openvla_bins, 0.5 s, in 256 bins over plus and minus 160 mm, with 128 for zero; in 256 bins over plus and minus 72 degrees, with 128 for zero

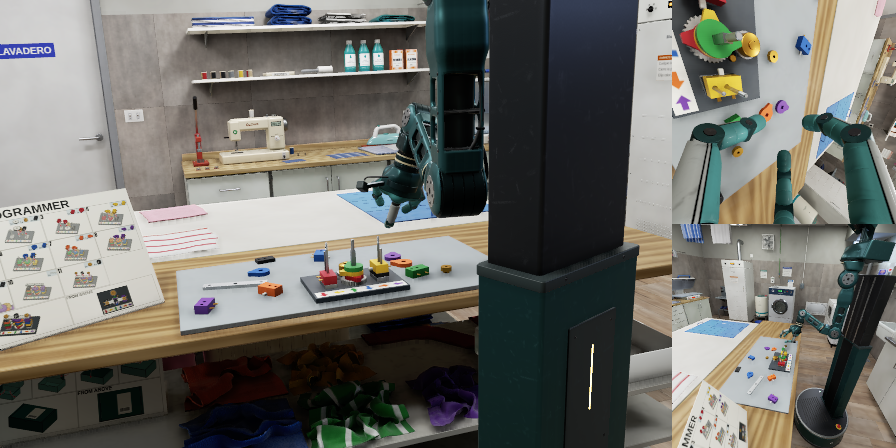R 127 -30 1364, -12 52 85, 25 -81 53, 50, tips 0 -33 153, 29 17 152, -29 17 152. Base. Camera 473, -5 -97 -23

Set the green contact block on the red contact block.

156 143 144 91 191 181 87 128 128 128 128 128 128 128 128 128 128 128 128
